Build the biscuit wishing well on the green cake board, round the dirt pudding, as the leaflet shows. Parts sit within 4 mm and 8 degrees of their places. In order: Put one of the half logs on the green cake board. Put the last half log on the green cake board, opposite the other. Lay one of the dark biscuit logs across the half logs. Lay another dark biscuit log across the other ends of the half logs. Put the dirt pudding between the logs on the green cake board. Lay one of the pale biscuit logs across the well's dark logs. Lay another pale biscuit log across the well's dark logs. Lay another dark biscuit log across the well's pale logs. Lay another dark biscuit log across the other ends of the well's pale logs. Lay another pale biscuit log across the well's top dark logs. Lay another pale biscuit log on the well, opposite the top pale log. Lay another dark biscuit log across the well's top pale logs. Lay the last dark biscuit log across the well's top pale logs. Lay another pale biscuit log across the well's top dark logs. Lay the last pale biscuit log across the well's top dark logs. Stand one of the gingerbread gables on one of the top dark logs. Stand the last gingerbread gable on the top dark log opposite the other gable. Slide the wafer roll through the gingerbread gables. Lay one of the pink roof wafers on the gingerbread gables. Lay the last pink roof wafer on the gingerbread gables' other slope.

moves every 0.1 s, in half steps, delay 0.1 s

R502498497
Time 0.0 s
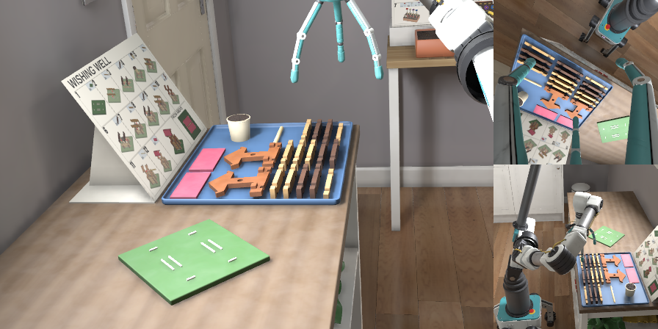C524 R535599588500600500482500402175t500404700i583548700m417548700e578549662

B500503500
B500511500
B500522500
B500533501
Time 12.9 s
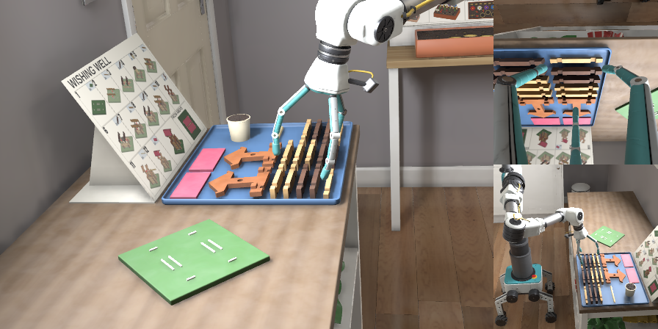C524 R517634560475597505436487424117t500431701i555531702m445531702e619552591

hold
hold
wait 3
R499504497
R497512498502498501500
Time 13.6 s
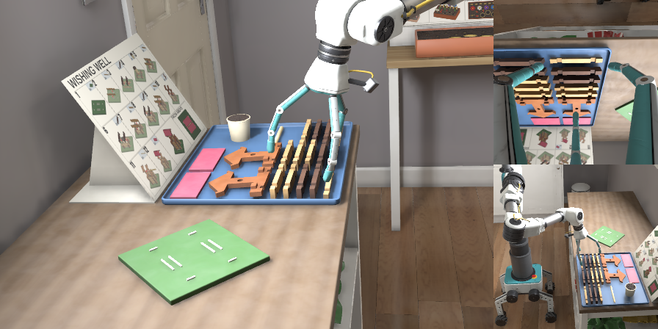C524 R517634560475597505436487424147t500420699i569540700m431540700e619552591

R495524497
R495534497
R498538496
R499538497
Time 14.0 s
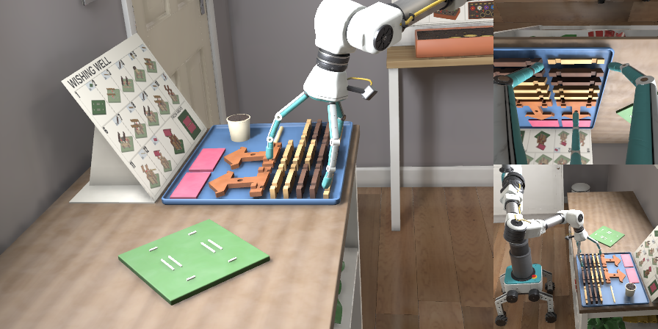C524 R516638560475597505436487424147t500420699i569540700m431540700e618553591

R500528496
R502518497
hold
R501502498
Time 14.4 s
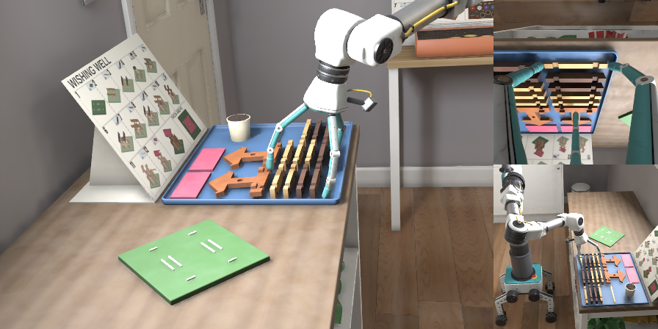C524 R516643560474597505436487424147t500420699i569540700m431540700e617555590

hold
Rt500503500i498499500m502499500
Rt500509500i493496500m507496500
Rt500512500i490494500m510494500
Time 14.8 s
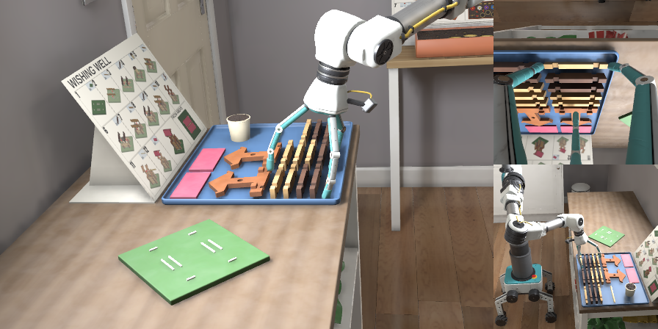C524 R516644560474597505437487424144t500422699i568539700m432539700e617555590

Rt500501500i499498500m501499500
Rt500504501i493492502m503498501
Rt500507502i488489503m507496502
Rt500509501i489491502
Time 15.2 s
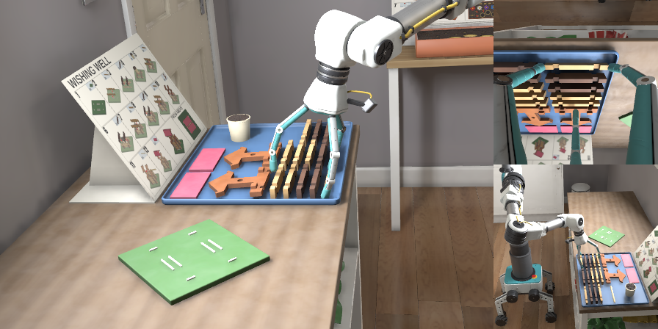C524 R516644560474597505437487424136t500424699i566540699m439535700e617556590

Rt500512501i489490501m507496500
Ri490488501
Ri490487501m502499500
hold
hold
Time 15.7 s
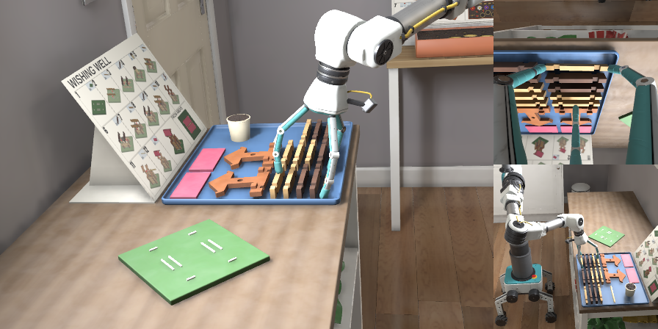C524 R516644560474597505437487424128t500426699i564541699m447530701e617556590

R500486496
R497472493500498500500i490486502
R485452482500494500500
R470438465500490500500
R446442443500482500500
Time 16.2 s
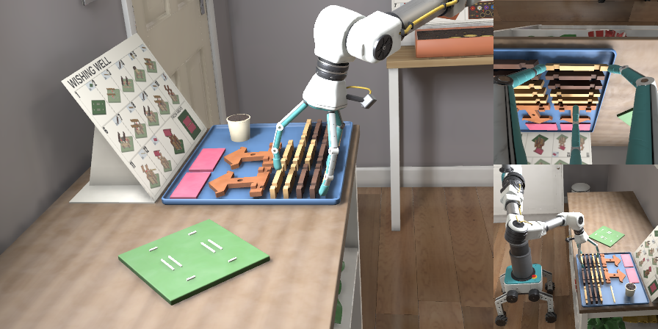C524 R515640559474597505437487423128t500426699i565541699m447530701e617555591

R426454422501476498500
R413472409501472498500e391560483
R407482403501470498500i490485502e385564474
R407488403500470500500e383556466
